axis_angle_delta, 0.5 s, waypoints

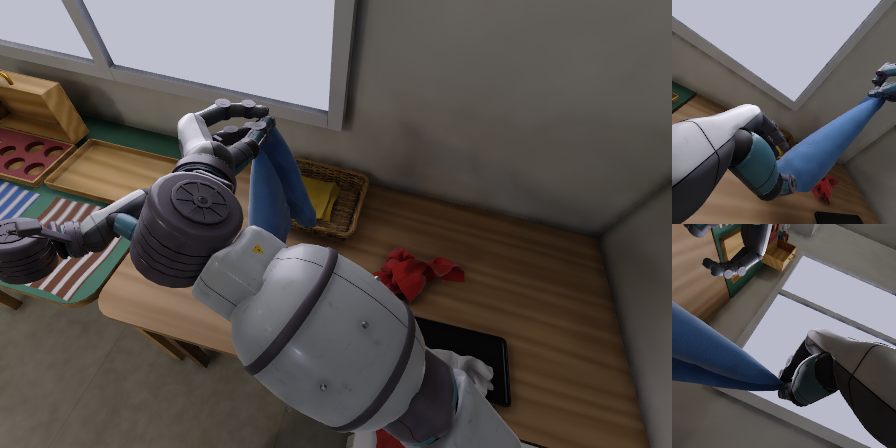R 763 80 449, 97 -13 -21, 13 99 -1, 0, tips 17 52 153, 30 63 155, 5 63 154. L 647 196 232, 34 -88 -33, -93 -36 -1, 42, tips 21 -27 153, 30 -90 155, 6 -89 155. Base. Camera 441 -191 777, 54 22 -81, 46 -89 7

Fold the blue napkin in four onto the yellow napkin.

right position: -0.1 0.0 0.0; rotation: -0.34 -0.52 -0.78 0.3; gripper: 0.0; thumb: 0.6 1.6 -0.6; index: -0.1 -1.1 -0.4; middle: 0.1 -0.4 -0.2
left position: 0.0 -0.1 0.0; gripper: 4.2; thumb: 0.0 0.1 0.0; index: 0.0 -0.1 -0.1; middle: 0.0 0.0 0.0
base: 0.1 0.0 0.0
